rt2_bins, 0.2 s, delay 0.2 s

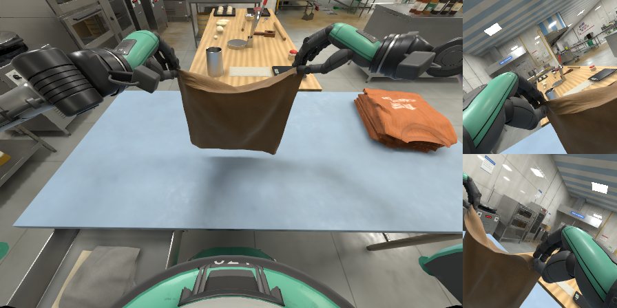R 503 -167 1165, 41 55 -73, 61 43 67, 0, tips 17 45 121, 21 59 125, 4 59 124, -13 55 122, -28 57 109. L 499 139 1158, 63 -25 -74, -74 11 -67, 0, tips 16 -43 122, 21 -58 125, 4 -56 124, -13 -53 122, -27 -55 109. Base. Head 0 48. Camera 113 0 1333, 61 0 -80, 0 -100 0

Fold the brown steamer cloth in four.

0 128 128 126 128 128 128 254 128 128 128 128 128 128 128 128 128 128 128 128 128 128 128 127 129 126 128 128 128 255 128 128 128 128 128 128 128 128 128 128 128 128 128 128 128 128 128 128 128 128
